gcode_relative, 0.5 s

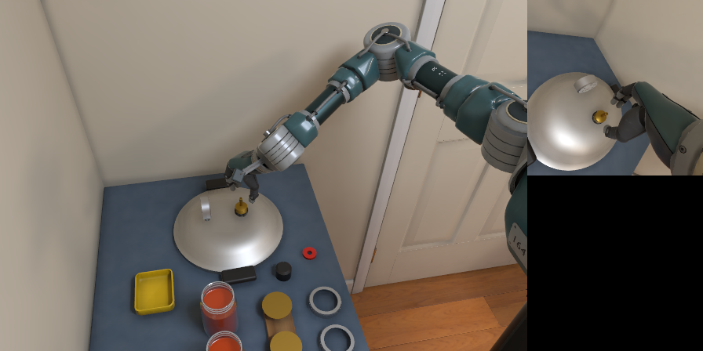R 493 -425 132, 1 1 -100, 54 -84 0, 45, tips 15 17 124, 24 77 126, 6 77 125, -10 40 66, -21 40 60. Base. Camera 584 342 944, -13 -70 -70, -98 18 0

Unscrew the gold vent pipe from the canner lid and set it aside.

G91 G1 X6.1 Y-0.7 Z-45.5 A0.1 B0.2 C0.5 S45.0
M100 (thumb) 0.1 -1.6 0.1
M100 (index) 0.0 0.7 -0.6
M100 (middle) -0.1 -0.3 0.5
M100 (ring) 0.1 1.0 0.5
M100 (little) -0.3 -1.0 -0.2
